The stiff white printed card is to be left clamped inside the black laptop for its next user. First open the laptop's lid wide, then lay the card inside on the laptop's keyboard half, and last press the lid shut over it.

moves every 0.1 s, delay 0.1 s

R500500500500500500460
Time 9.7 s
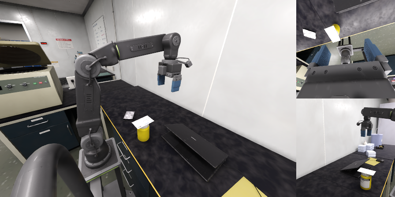C527 R525543362500600500549500413094

R501506498500500499460
R502515494501500498460
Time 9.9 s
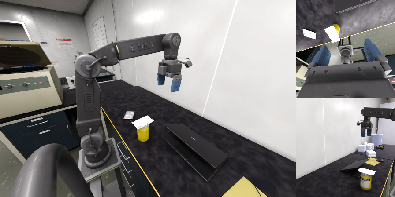C527 R525543362500600500549499413094

R504527489501500496460
R506537485501499493460
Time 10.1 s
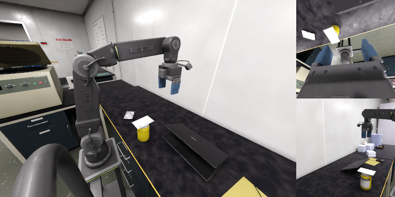C527 R525547360502600500549499413077

R507544482502499491460
R508547482502499490460
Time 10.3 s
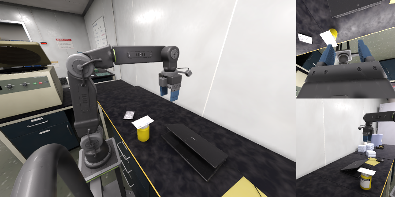C527 R527556357508600501550497413059

R509548482502499490460
R510547483502499489500
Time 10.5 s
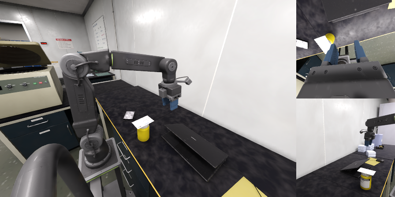C527 R529567353515599503550495414041

R511548484502499489500
R511548484502499489500
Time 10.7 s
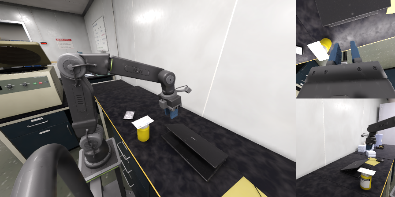C527 R531577349523597505551492414023

R512548486502500490500
R514548488502500490500
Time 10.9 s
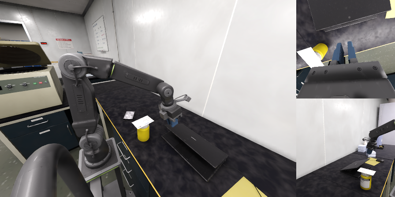C527 R533588346531595507551490414015

R515547490502499490500
R515545492501499491500
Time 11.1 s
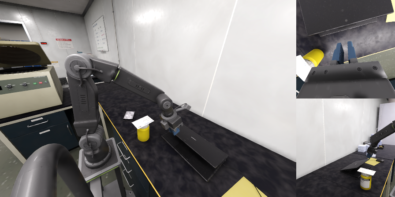C527 R536599344537592509550488414015

R514537496501500494500
R512527499500500497500
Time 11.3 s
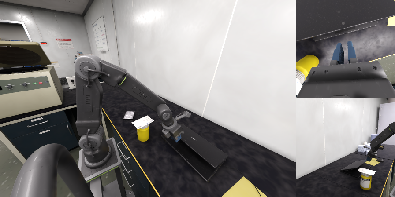C527 R539608342542590510550486415015

R508516500
hold
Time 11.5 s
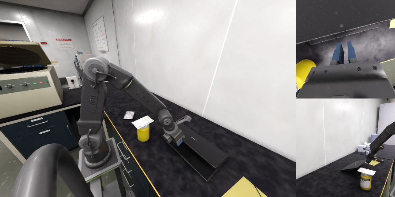C527 R542613342544589510550485415015

R501501500
hold
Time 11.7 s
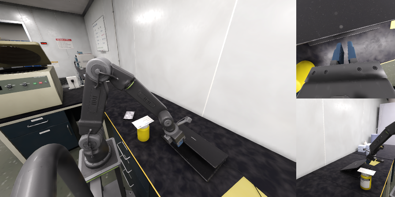C527 R542614342544589510550485415015

hold
R502505501
R506514503
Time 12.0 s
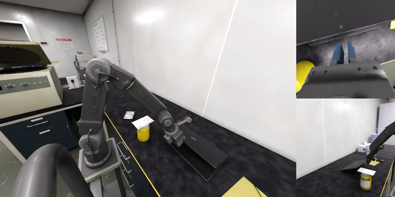C527 R542614342544589510550485415015

R510522504
R512525503
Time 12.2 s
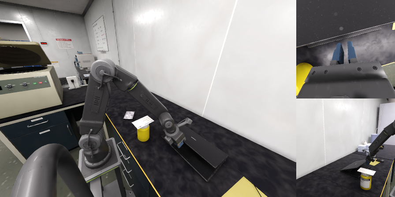C527 R544618343544589510550485415015

R511522502
R509517502
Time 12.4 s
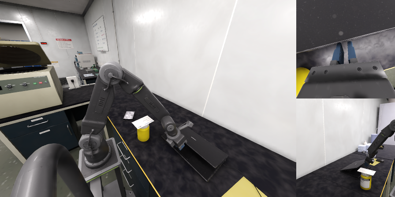C527 R547624343544589510550485415015

R507506502
R506495502
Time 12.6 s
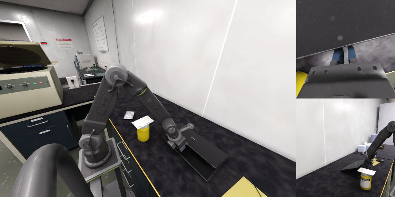C527 R548627344544589510550485415015

R507483504501500499500
R510473507
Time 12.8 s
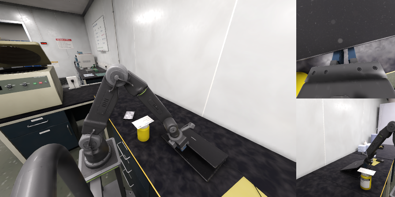C527 R550625344544589510550485415015

R516466511502500498500
R520463514502500498500
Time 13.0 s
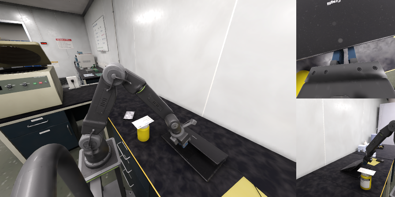C527 R552619346545589510550485414015

R524462516502500498500
R526463517502500498500
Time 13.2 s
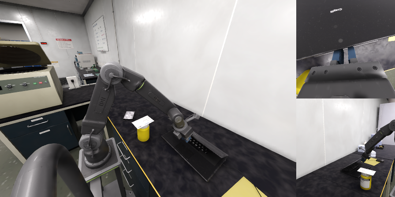C527 R556611349546588512549486414015

R527467518502499498500
R529470519502499498500
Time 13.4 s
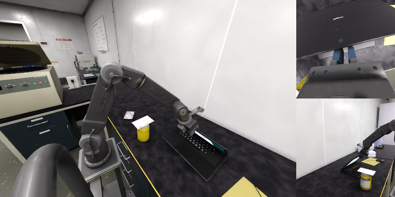C527 R562603353547587513550486414015

R531473521502500498500
R532477522502500497500
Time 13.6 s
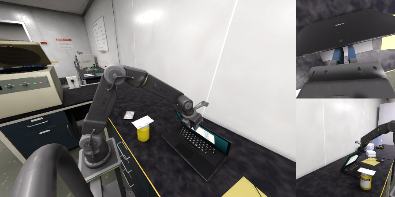C527 R568597357548587514550487414015

R534483523502500497500
R536489525502500498500
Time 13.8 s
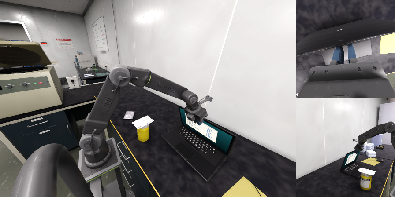C527 R575593362549586515550487414015

R537495525502500498500
R537500525502499498500
